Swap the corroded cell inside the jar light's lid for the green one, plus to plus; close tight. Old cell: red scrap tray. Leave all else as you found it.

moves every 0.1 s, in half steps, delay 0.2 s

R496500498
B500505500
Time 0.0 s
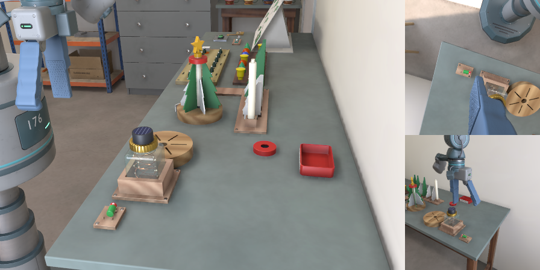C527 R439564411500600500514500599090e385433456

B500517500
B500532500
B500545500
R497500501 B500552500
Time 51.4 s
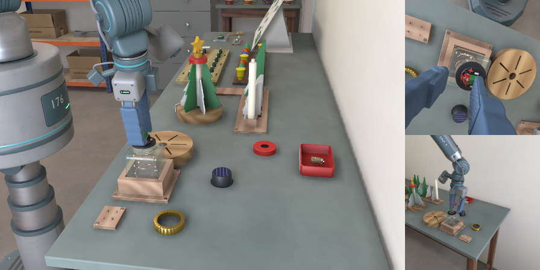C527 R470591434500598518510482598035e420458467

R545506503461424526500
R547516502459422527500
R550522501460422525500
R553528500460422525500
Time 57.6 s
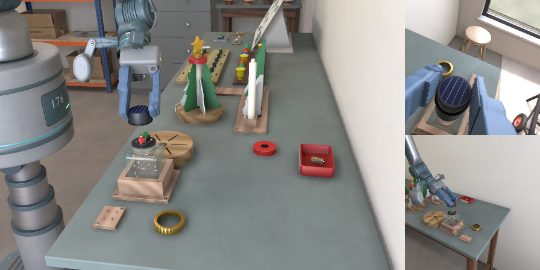C527 R463582430498561421400500502043e429454493

R497498501
R497500501
R497510501
R499524502499500502500
R499536502
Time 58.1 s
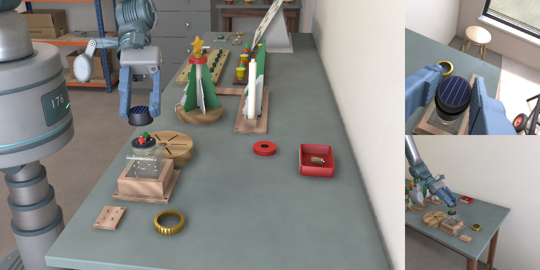C527 R463582430499561421400501502043e430454493

R498542504
R498534504
R497524501
R497516501
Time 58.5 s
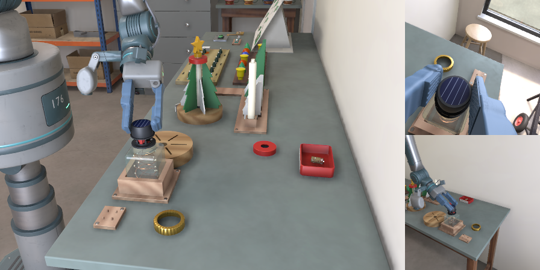C527 R463591430498561421400500502043e435460491

R497510501
hold
hold
R499500502500500500510
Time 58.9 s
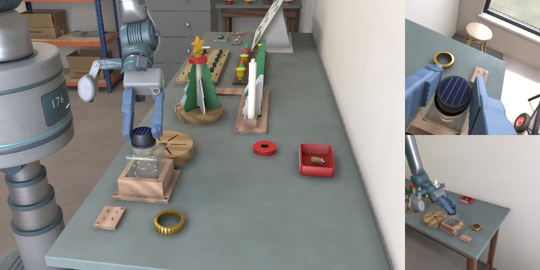C527 R463594430498561421400500502043e438463490

R499498502500500500508
hold
R497496501
hold
hold
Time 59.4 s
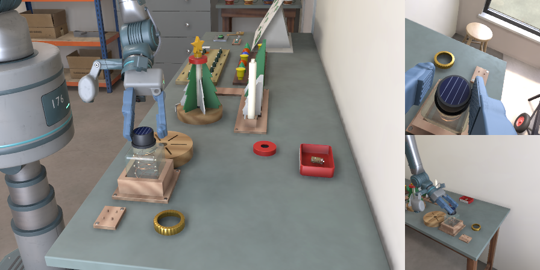C527 R463594430498561421400500502051e438463490

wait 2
R497490503498500499511
R496480505500500500500
R497466503502500501500
R498460499508498502522
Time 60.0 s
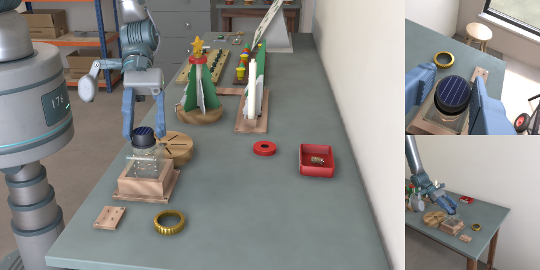C527 R463593431498560420400500502051e437462491

R504468482521494503500
R510482465532492506500
R514508449540490509500
R520528443542488508500
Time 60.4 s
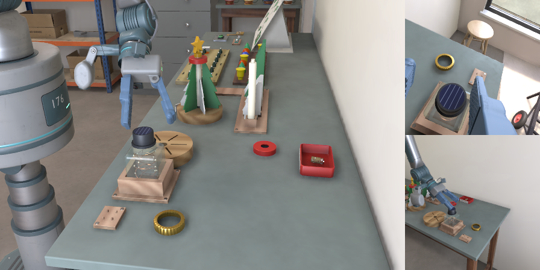C527 R464587429499566425400498500074e430455490

R519538445541488508500
R518540451535488505500
R516542457532490506500
R512544459531490505500
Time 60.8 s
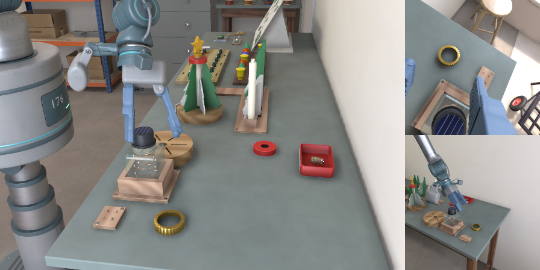C527 R468593416498587451401492489074e425458474

R512550459531490505500
R513556458532490506500
R515564458535490505500
R514564460535490505500
